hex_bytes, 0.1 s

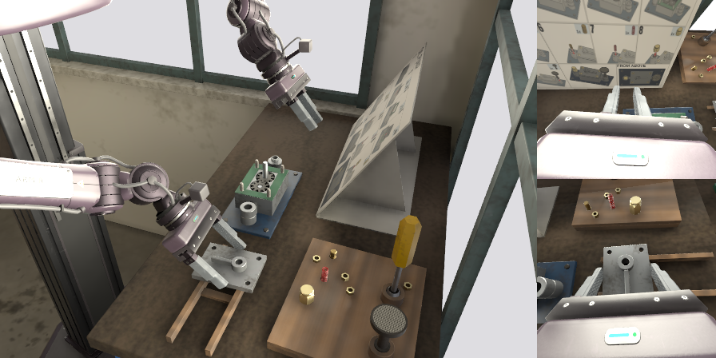R -72 611 563, 67 71 -21, -30 0 -95, 85. L 101 487 871, 60 75 -28, -43 0 -90, 24. Base. Camera 1463, 0 60 80, 100 0 0

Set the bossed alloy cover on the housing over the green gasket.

8497FE7BA800800800504800800800800800800C7A800800800
